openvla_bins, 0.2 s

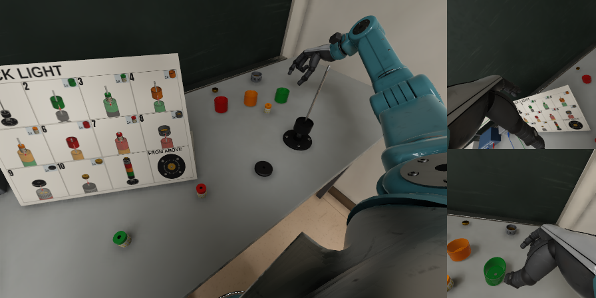R 272 -274 680, -49 65 58, -22 -73 64, 42, tips 15 8 125, 15 86 126, 6 44 74. L -153 -227 89, 0 66 75, 61 59 -52, 96, tips 15 12 123, 21 -106 124, 4 -106 125. Base. Camera 418, 0 -66 -75

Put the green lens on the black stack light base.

130 134 127 128 123 122 112 128 128 128 128 128 128 128 128 128 128 128 128 128 128 128 255 128 128 128 128 128 128 128 128 128 128 128 128
